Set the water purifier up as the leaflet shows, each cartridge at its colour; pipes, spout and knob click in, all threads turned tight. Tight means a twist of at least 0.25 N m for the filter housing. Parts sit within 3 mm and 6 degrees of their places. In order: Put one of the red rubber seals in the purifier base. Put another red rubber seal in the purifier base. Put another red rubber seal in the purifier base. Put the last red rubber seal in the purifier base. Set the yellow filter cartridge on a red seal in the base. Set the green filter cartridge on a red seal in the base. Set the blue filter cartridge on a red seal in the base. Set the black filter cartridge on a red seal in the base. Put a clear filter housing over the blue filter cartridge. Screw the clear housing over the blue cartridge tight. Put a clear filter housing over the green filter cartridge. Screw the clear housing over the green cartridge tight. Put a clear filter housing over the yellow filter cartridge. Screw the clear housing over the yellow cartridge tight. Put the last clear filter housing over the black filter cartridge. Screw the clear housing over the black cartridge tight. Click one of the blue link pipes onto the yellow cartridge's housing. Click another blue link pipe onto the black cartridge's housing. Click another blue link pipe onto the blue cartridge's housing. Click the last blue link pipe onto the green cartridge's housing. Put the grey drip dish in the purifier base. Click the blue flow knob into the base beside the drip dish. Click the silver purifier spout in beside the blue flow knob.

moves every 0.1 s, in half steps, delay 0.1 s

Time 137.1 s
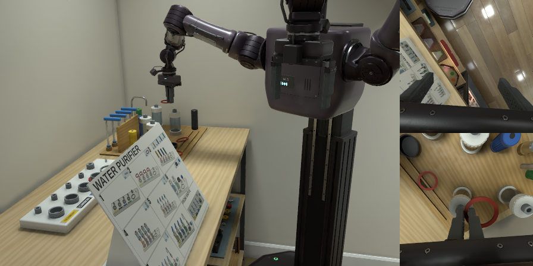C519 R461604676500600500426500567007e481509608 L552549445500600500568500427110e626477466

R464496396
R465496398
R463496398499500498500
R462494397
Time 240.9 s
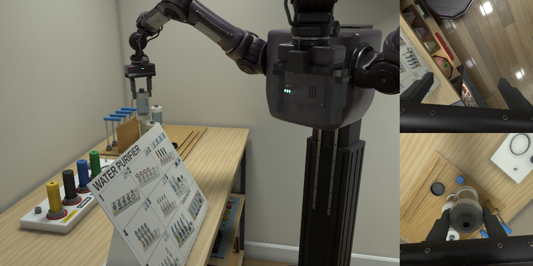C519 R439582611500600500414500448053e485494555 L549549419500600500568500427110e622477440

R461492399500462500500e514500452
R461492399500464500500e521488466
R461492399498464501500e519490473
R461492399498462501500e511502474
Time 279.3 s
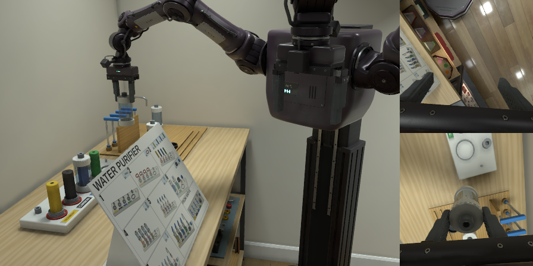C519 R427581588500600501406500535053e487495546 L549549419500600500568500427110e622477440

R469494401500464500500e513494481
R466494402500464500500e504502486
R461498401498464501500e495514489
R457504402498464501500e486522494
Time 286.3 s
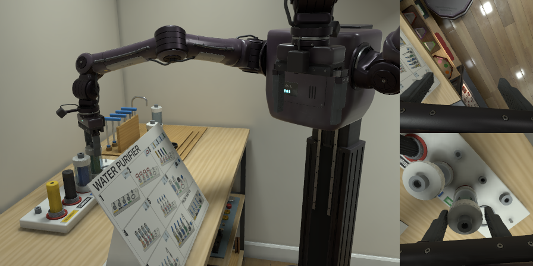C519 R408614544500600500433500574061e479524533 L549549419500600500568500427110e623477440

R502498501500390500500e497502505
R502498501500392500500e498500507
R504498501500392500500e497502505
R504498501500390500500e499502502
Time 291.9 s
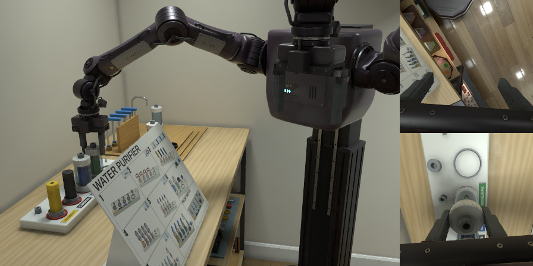C519 R408614544500600500598500479053e480511540 L549549419500600500568500427110e623477440

hold
hold
R504498501
hold
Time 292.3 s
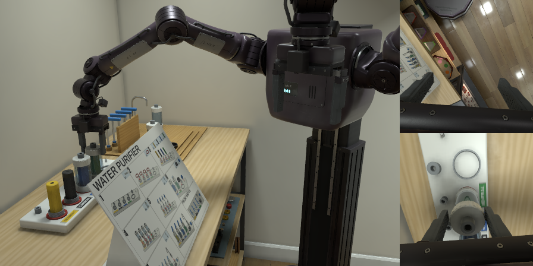C519 R408614544500600500597500477061e480511541 L548549419500600500568500427110e622477440

hold
hold
R502498499500452500500
R502498499500406500500
R504498501500392500500
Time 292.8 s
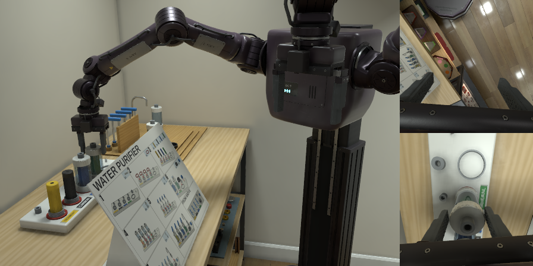C519 R408614544500600500600500502061e479512540 L549549419500600500568500427110e622477440

R504498499500392500500
R504498499500392500500
R504498501500392500500
R502498501498392501500
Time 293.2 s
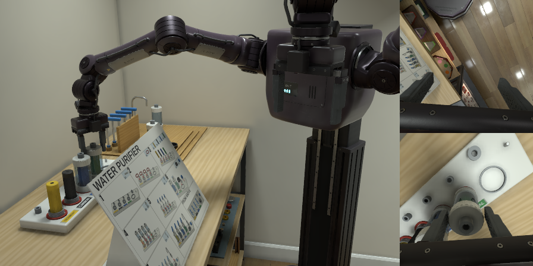C519 R408614544500600500566499575061e479518536 L549549419500600500568500427110e622477440

R502498501498392501500
R504498501500390500500
R504498499500390500500e499518496
R502498499500392500500e499506502
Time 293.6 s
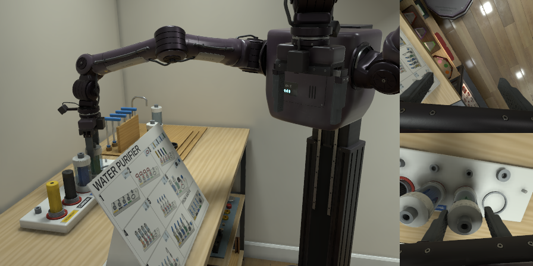C519 R408614544500600500488500599061e479524533 L549549419500600500568500427110e623477440

R502498501500392500500e499498504
R504498501500392500500e497500505
R504498501498392501500e497506503
R502498501500390500500e497508503
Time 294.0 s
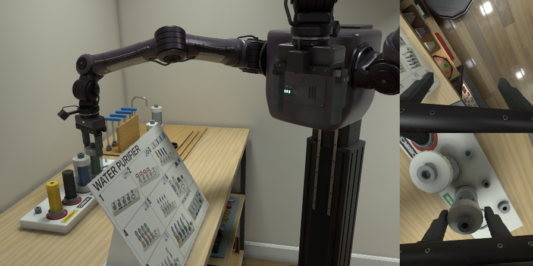C519 R408614544500600500413500550061e479524533 L549549419500600500568500427110e623477440

R504498501500390500500e495504506
R504498501500392500500e497500505
R504496501500392500500e495504506
R504496499500390500500e495506506
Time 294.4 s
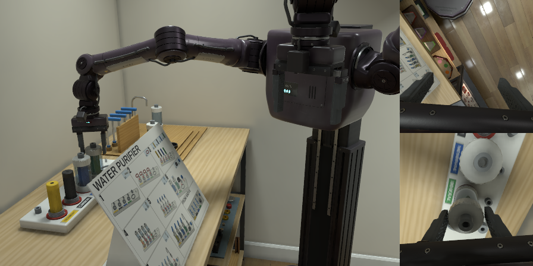C519 R408614544500600500405500469061e479524533 L549549419500600500568500427110e623477440

R504498501500390500500e495504506
R502498501500392500500e496500507
R502498501500392500500e496502507
R504498501500392500500e497508503
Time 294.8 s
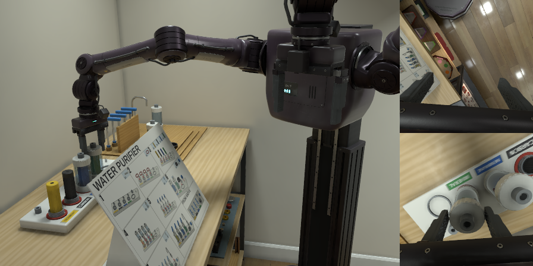C519 R408614544500600500459500409061e479524533 L549549419500600500568500427110e623478440

R504498501500392500500e497506503
R504498499500390500500e497500505
R502498501500398500500
R504498501500438500500
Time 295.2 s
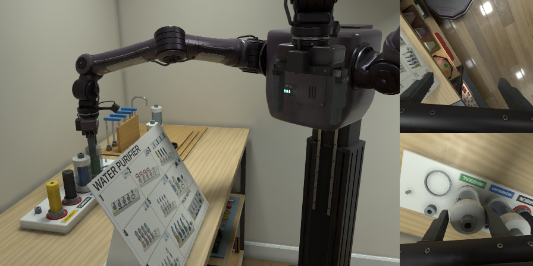C519 R408614544500600500538500408061e479525533 L549549419500600500568500427110e622478440

R504498499500478500500
hold
R502498501500502500460
R505498503500502500460
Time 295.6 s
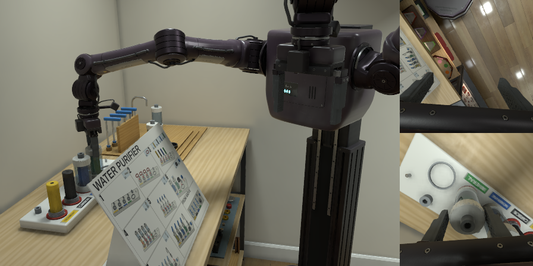C519 R408614544501600500547500412061e479526533 L549549419500600500568500427110e622477440

R504498501500500500460
hold
R501496504501500502490
R501496504501500502490
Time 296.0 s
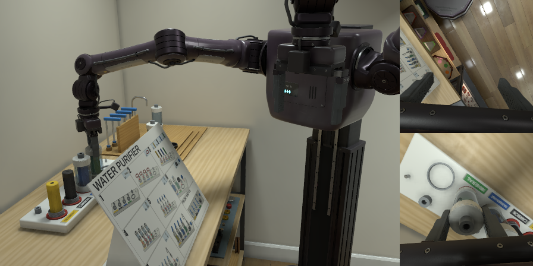C519 R408614544501600500547499412052e479526532 L549549418500600500568500427110e623477440

R501496504501500502490
hold
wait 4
R501498504501548502500
R499498504502594501500e498478513
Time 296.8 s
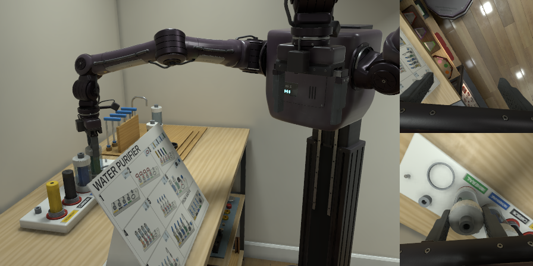C519 R408614544501600499543499410052e479526532 L549549418500600500568500427110e623477440

R499498504502608501500
R499498504501610502500
R499498504502612501500
R500498506502612499500e500474519
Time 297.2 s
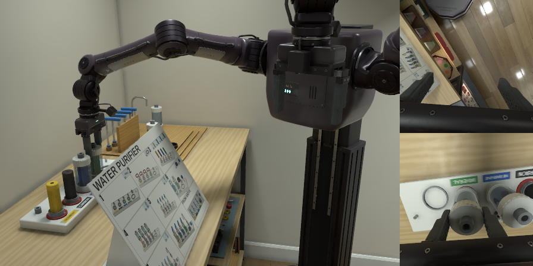C519 R408615544500600499455500411052e479519535 L549549418500600500568500427110e623477440

R500498506502612499500
R502498506502612499500
R502498506502612499500e499492511
R502498506502612499500e497504503
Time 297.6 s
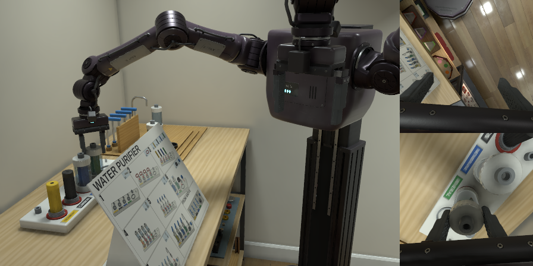C519 R408615543500600499403500474052e480514538 L549549418500600500568500427110e622478440

R502498506502612499500e498506501
R502498506502612499500e497502505
R502498506500610500500e496502507
R502498506500610500500e497502505
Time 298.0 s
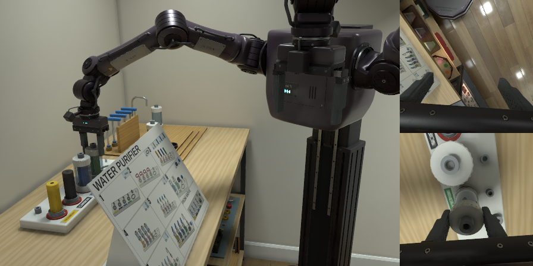C519 R408615543500600500411500545052e480514538 L549549418500600500568500427110e623477440

R502498506500612500500e497506503
R504498505500612500500e495506504
R504498505500612500500e495506504
R504498505500612500500e495508504
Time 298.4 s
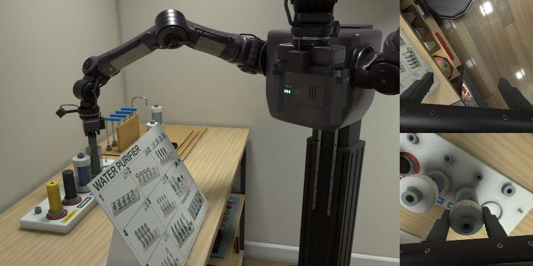C519 R408615544499600500484500599052e480513538 L549549418500600500568500427110e623477440

R504498505500610500500e495506506
R504498505500610500500e494504508
R504498505500612500500e494504508
R503498503500612500500e495504506
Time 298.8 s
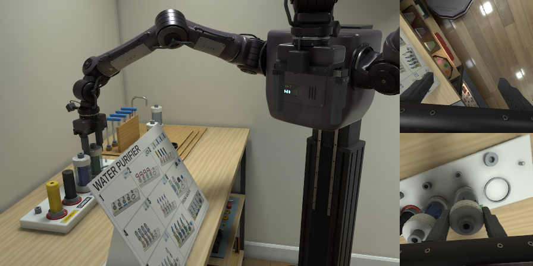C519 R408615544500600500553500584052e480513538 L549549419500600500568500427110e623478440

R503498503500612500500e495504506
R503498503500610500500e495508504
R503498503500610500500
R503498503500604500510
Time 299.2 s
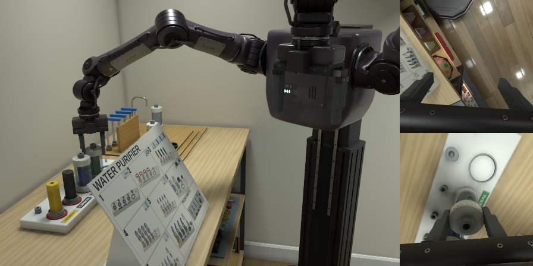C519 R408615544500600500599500517052e480513538 L549549419500600500568500427110e623477440

R501496504500566500508
hold
hold
hold
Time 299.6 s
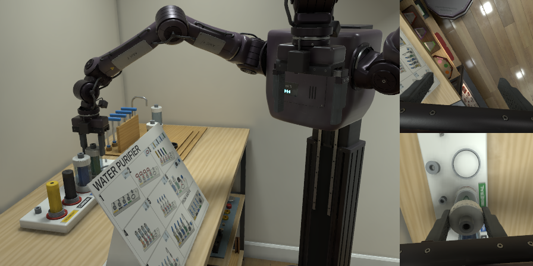C519 R408615544500600501597500477060e480511541 L549549419500600500568500427110e623477440

hold
R504498499
hold
hold
hold
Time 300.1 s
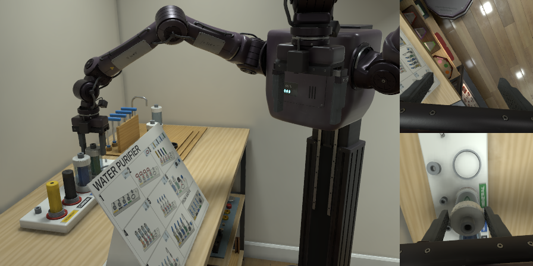C519 R408615544500600500597500478060e480511541 L548549419500600500568500427110e622477440

hold
R502498501500454500500
R502498501500408500500
R504498499500392500500
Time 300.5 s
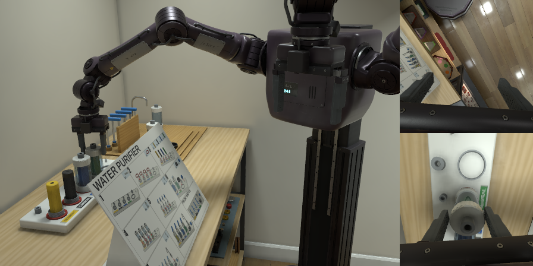C519 R408615544500600500600500502060e480511541 L549549419500600500568500427110e622477440

R504498499500392500500
R504498501500392500500
R504498499498392501500
R502498501500392500500
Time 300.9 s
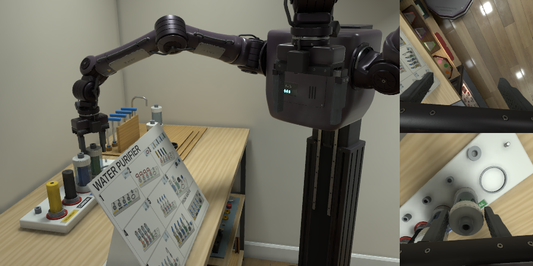C519 R408615544500600500566500575060e479517536 L548549419500600500568500427110e622477440

R502498501500392500500
R504498499500392500500
R504498501500392500500
R504498501500390500500e495512504
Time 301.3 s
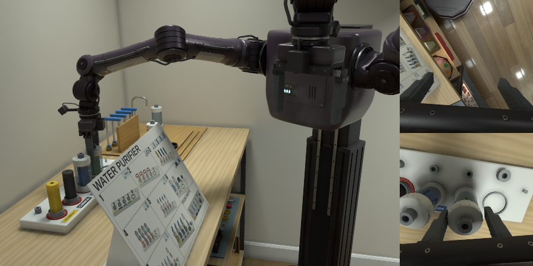C519 R408615544500600500489500599060e479524533 L548549419500600500568500427110e622477440

R504498501500390500500e494502508
R502496501498392501500e494504508
R504498501500392500500e495504506
R502498501500392500500e497502505
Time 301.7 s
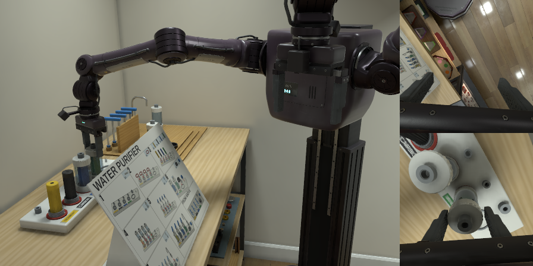C519 R408615544500600500419500558060e479525532 L549549419500600500568500427110e623477440

R502498499500390500500e496500507
R504498501500390500500e497502505
R504498501500392500500e499502502
R504498501500392500500e495504506
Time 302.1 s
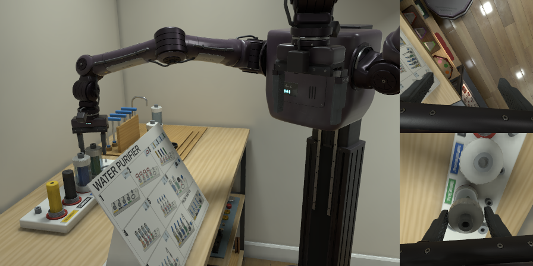C519 R408615544500600500405500469060e479525533 L549549419500600500568500427110e622477440

R504498499500390500500e495504506
R504498501500390500500e495506506
R504498501500390500500e495506506
R504498501500392500500e495506506
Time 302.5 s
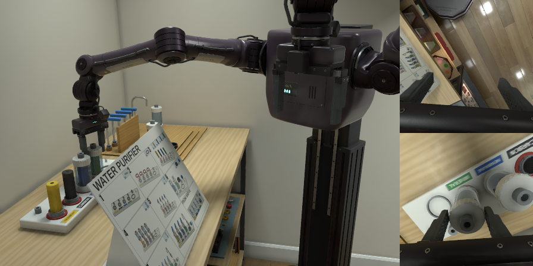C519 R408615544500600500460500409060e479525533 L549549419500600500568500427110e623477440

R502496501500392500500e497502505
R502496501500392500500e497502505
R504498499500398500500e499502502
R504498499500436500500
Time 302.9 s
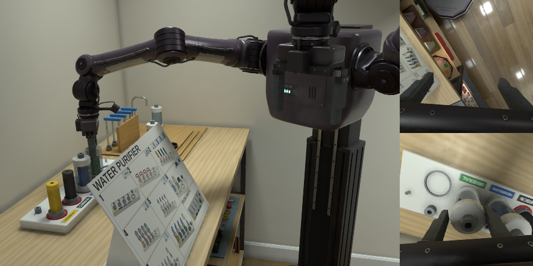C519 R408615544500600500530500404060e479525533 L549549419500600500568500427110e622477440

hold
hold
R502498501500500500460
R502498501500500500460
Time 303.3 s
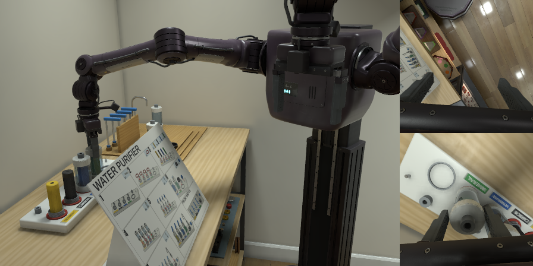C519 R408615544500600500547500412060e479525533 L549549419500600500568500427110e622477440

R504498501500500500460
hold
R504498501501500502460
R501498504501500502490
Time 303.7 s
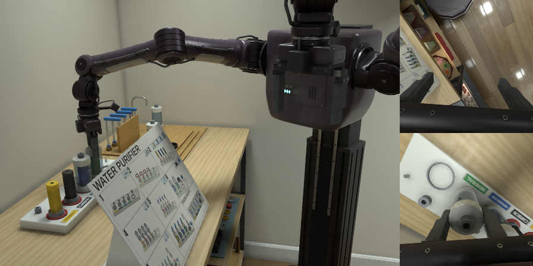C519 R408615544501600500547499412052e479525533 L549549418500600500568500427110e623477440

R501498504501500502490
R501498504501502502490
hold
hold
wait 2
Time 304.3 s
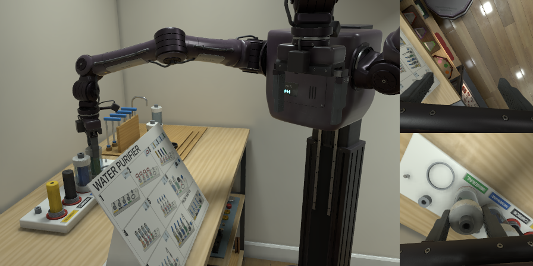C519 R408615544500600500547500412052e479525533 L549549418500600500568500427110e623477440

hold
R501498504500546500500
R501498504500592500500
R502498506500608500500
R502498506500610500500e498472520
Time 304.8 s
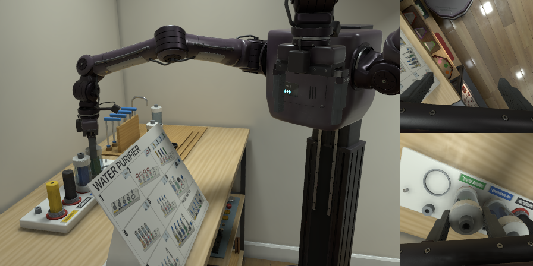C519 R408615544500600500515500401052e479523533 L549549418500600500568500427110e623477440

R502498506500610500500
R502498506500612500500
R502498506500612500500
R502498506500610500500
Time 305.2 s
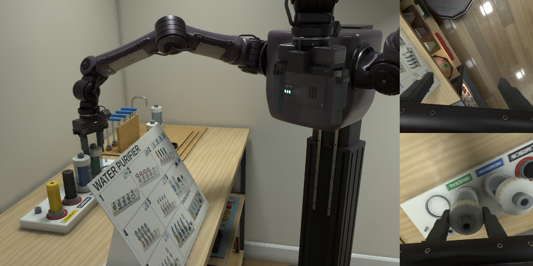C519 R408615544500600500429500429052e480516537 L549549418500600500568500427110e623478440

R502498506500610500500e495494512
R502498506500612500500e495504506
R502498506500612500500e495506504
R502498506500610500500e495508504
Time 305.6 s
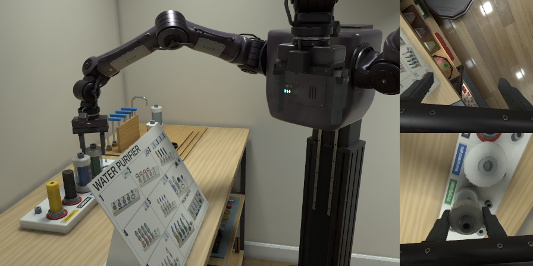C519 R408615544500600500400500505052e480514538 L549549418500600500568500427110e623477440

R502498506500610500500e495508504
R502498506500610500500e495506506
R502498506500610500500e494504508
R502498506500612500500e494504508
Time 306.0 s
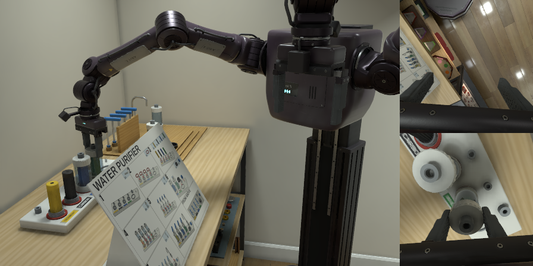C519 R408615544500600500428500570052e480514538 L549549418500600500568500427110e623477440

R502498506500612500500e495504506
R502498506500610500500e495506506
R502498506500610500500e495506506
R502498506500608500500e495508504
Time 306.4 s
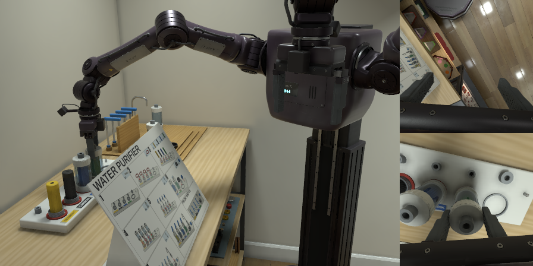C519 R408615544500600500514500599052e480514538 L549549418500600500568500427110e623478440

R502498506500592500500
R502498506500572500500e495506506
R502498506500558500500
R502498506500546500500
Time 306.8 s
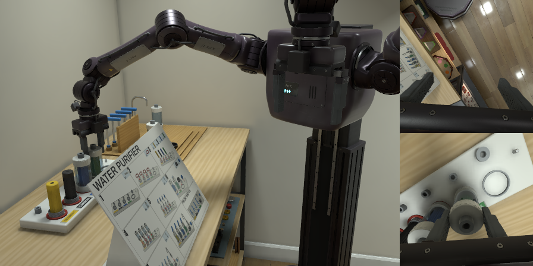C519 R408616544500600500570500572052e479514538 L549549418500600500568500427110e623477440

R502498506500536500500e496510501
R502498506500528500500
R501498504500518500500
hold
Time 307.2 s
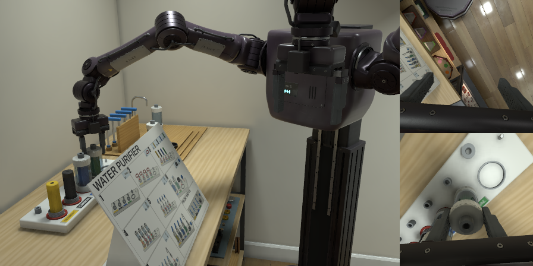C519 R408616544500600500583500555052e479514538 L549549418500600500568500427110e623477440

hold
R503498503500508500513
hold
hold
hold
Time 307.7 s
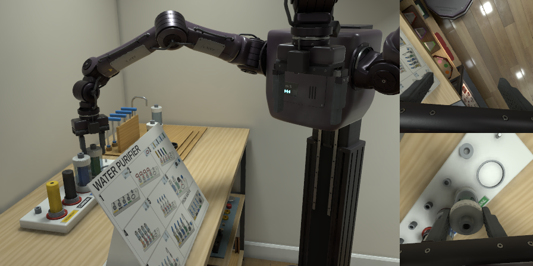C519 R408616544500600500584500554052e479514539 L549549419500600500568500427110e622477440

hold
hold
R503486501
R503466501
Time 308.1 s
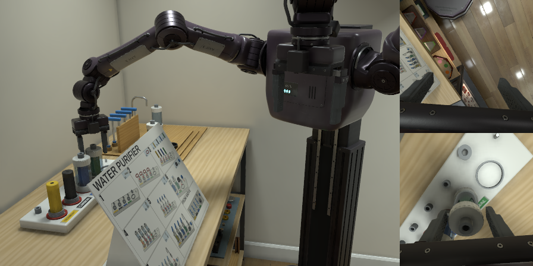C519 R408615544500600500585500552065e479514539 L548549419500600500568500427110e622477440

R505442503501498502500
R507424508501496502500
R511422528500488500500
R515434556499474498500
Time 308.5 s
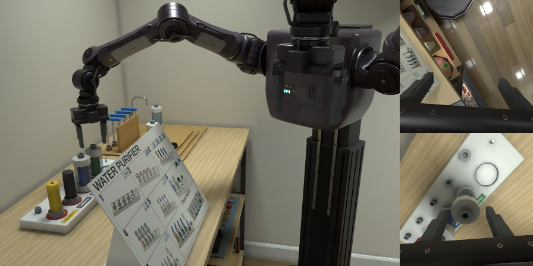C519 R408604545499600500585501553065e482507539 L548549419500600500568500427110e622477440

R519454574500466500500
R518468580502464499500
R518476580502464499503
R521482581500464500500
